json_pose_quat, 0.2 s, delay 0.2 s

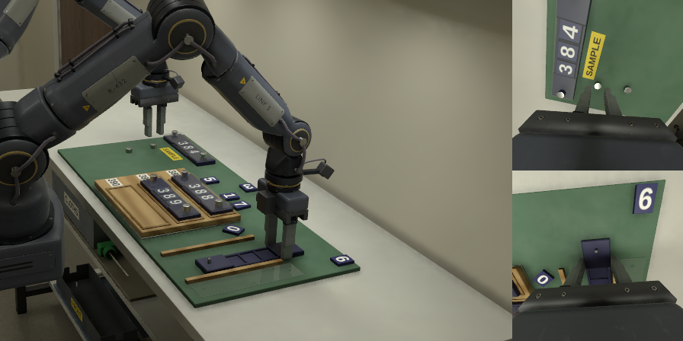R 532 -281 27, 0 0 -100, 2 -100 0, 48. L 533 342 56, 0 0 -100, -98 -18 0, 24. Base. Camera -213 -1474 726, 46 81 -36, 88 -48 6
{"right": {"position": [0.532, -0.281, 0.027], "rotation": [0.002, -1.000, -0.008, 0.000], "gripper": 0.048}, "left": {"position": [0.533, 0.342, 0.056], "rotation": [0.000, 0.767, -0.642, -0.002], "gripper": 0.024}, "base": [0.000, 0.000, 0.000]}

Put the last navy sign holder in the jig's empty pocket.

{"right": {"position": [0.531, -0.282, 0.031], "gripper": 0.038}, "left": {"position": [0.532, 0.342, 0.056]}}
